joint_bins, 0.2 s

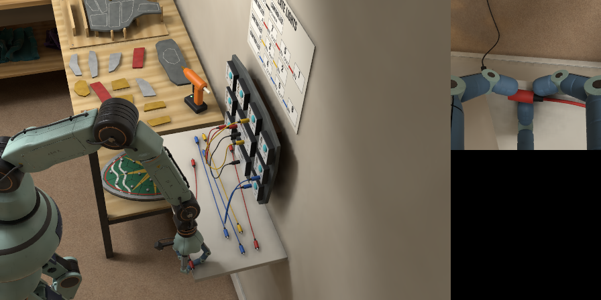R joints 22 48 103 -26 21 -57, 448 -243 800, 1 -21 -98, 52 84 -18, 20, tips 0 -18 132, 14 8 132, -16 9 132. Torso joints 304. Base. Camera 168 -1186 2425, 24 63 -74, 95 -31 5

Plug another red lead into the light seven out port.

114 130 136 32 137 233 39 128 128 128 129 128 128 128 128 128 128 128 128 128
